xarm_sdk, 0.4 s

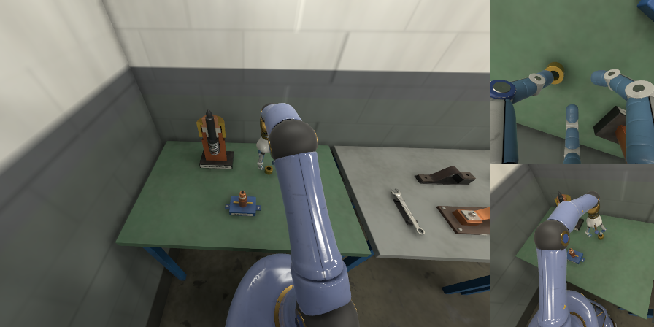R 609 86 106, -1 -1 -100, 0 100 -1, 54, tips 0 -35 146, 30 18 147, -30 17 146. Base. Camera 20 155 724, 68 3 -73, 4 -100 0
arm.set_servo_cartesian([609.1, 86.2, 105.5, -179.6, -0.8, -179.8])
arm.set_gripper_position(321)
arm.move_thumb(0.0, -34.9, 146.4)
arm.move_index(30.0, 17.6, 146.7)
arm.move_middle(-30.2, 17.4, 146.4)
base.move(0.0, 0.0, 0.0)

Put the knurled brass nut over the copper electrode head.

arm.set_servo_cartesian([641.0, 69.4, 61.2, -179.7, -0.2, -179.9])
arm.set_gripper_position(322)
arm.move_thumb(0.0, -34.5, 146.3)
arm.move_index(30.1, 17.6, 146.7)
arm.move_middle(-30.6, 17.9, 146.3)
